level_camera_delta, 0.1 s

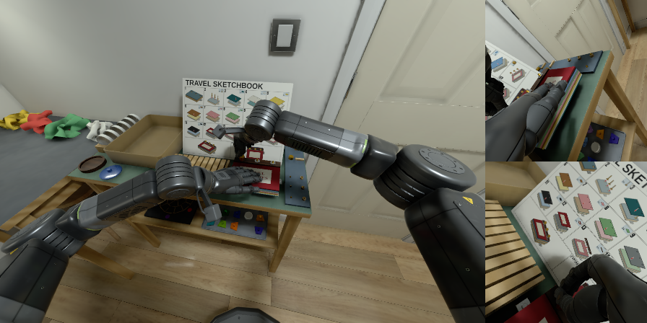R -10 378 432, -5 100 1, -30 -3 95, 0, tips 26 50 118, 22 55 124, 7 58 124, -10 43 56, -22 42 51. L -28 424 283, 9 99 8, -78 12 -62, 30, tips 56 -104 75, 27 -143 97, 5 -154 102, -18 -145 98, -40 -123 85. Base. Head 4 33. Camera 1256, -1 68 73, 100 1 0

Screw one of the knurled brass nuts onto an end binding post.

R503500500499500500500t493490501i500502500m499499498r500499502l500500500 L497510498494499506485t500500500i500500500m498523519r500501501l500501501 B500500500
